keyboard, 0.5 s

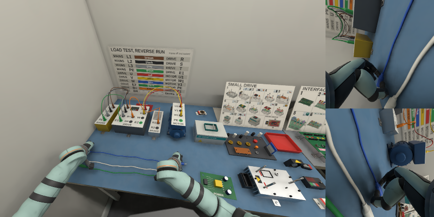R 107 602 242, 51 86 -3, 8 -1 100, 5, tips 15 24 90, 15 48 91, 5 36 62. L -426 602 306, -50 86 6, -9 1 -100, 7, tips 14 -24 90, 15 -50 91, 5 -36 62. Base. Head -7 36. Camera 603, 1 66 75, 100 -1 0

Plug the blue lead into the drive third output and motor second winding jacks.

R> x5 thumb 2 20 -10 index 4 -14 -12 middle 0 0 -4 L> x3 index 1 3 -1
